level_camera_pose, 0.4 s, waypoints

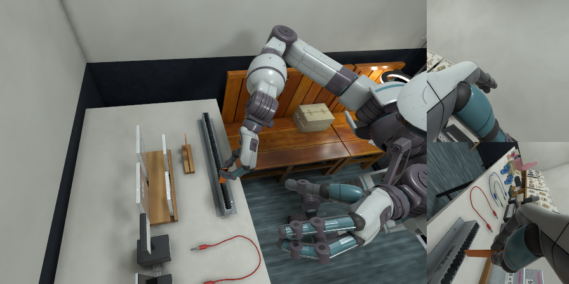R 101 689 391, -59 80 -11, 16 -2 -99, 0, tips 22 47 153, 30 66 154, 6 65 155. L 175 387 150, -90 36 24, 38 41 83, 119, tips 21 14 152, 30 -130 154, 6 -130 154. Base. Camera 848, 6 80 60, 100 -8 0
R525672348441580489516498401000t500500500i500500500m500500500 L544597287410536524538541583119t500500500i500500500m500500500 B500500500

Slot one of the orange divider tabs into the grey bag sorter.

R527673347442580484523497403000t501512496i500492497m500495498
